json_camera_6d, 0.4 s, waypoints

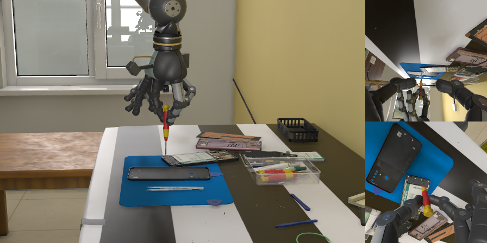R -35 -12 1158, -2 95 32, -66 -25 70, 6, tips 0 -12 144, 23 78 145, 0 11 146, -23 78 145. L -34 -38 1349, 3 85 -53, 100 -1 5, 29, tips 0 24 129, 23 -102 129, 0 -23 131, -23 -103 129. Base. Camera 1051, 0 -97 -22
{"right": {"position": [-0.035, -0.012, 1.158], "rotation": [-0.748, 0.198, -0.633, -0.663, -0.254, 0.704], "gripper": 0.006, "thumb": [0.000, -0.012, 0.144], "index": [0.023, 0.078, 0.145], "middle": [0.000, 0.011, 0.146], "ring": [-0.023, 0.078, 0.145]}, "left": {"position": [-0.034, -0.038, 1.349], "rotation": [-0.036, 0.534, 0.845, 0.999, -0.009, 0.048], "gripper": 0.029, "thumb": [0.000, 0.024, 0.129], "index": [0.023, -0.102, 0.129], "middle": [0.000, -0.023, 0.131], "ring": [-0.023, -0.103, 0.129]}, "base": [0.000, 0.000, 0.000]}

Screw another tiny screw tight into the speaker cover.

{"right": {"position": [-0.037, -0.013, 1.159], "rotation": [0.089, 0.266, -0.960, -0.991, -0.077, -0.113], "gripper": 0.000, "thumb": [0.000, 0.006, 0.136], "index": [0.023, 0.079, 0.145], "middle": [0.000, -0.018, 0.130], "ring": [-0.023, 0.078, 0.145]}, "left": {"position": [-0.034, -0.038, 1.350], "rotation": [-0.039, 0.524, 0.851, 0.999, -0.005, 0.049], "gripper": 0.030, "thumb": [0.000, 0.024, 0.129], "index": [0.023, -0.102, 0.130], "middle": [0.000, -0.023, 0.131], "ring": [-0.023, -0.103, 0.129]}, "base": [0.000, 0.000, -0.001]}
